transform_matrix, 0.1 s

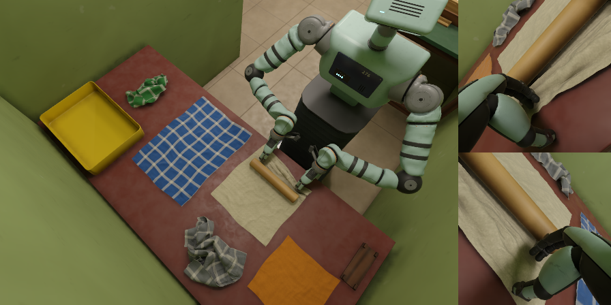R 427 -86 20, -2 0 -100, 100 0 -2, 45, tips 13 10 104, 18 68 106, 3 68 105. L 422 113 13, -2 0 -100, -100 1 2, 44, tips 12 -11 104, 18 -68 105, 3 -68 105. Base. Camera 927 111 1178, -30 -27 -91, -68 73 1
right matrix: 0.002 1.000 -0.023 0.427 1.000 -0.002 0.003 -0.086 0.003 -0.023 -1.000 0.020; gripper: 0.045; thumb: 0.013 0.010 0.104; index: 0.018 0.068 0.106; middle: 0.003 0.068 0.105
left matrix: -0.006 -1.000 -0.018 0.422 -1.000 0.006 0.002 0.113 -0.001 0.018 -1.000 0.013; gripper: 0.044; thumb: 0.012 -0.011 0.104; index: 0.018 -0.068 0.105; middle: 0.003 -0.068 0.105
base: 0.000 0.000 0.000

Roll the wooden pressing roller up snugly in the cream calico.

right matrix: 0.003 1.000 -0.024 0.423 1.000 -0.003 0.004 -0.087 0.004 -0.024 -1.000 0.020; thumb: 0.013 0.011 0.105; index: 0.017 0.068 0.105
left matrix: -0.006 -0.999 -0.038 0.414 -1.000 0.006 0.001 0.113 -0.001 0.038 -0.999 0.012; gripper: 0.045; thumb: 0.012 -0.010 0.104; index: 0.018 -0.069 0.105; middle: 0.003 -0.069 0.105
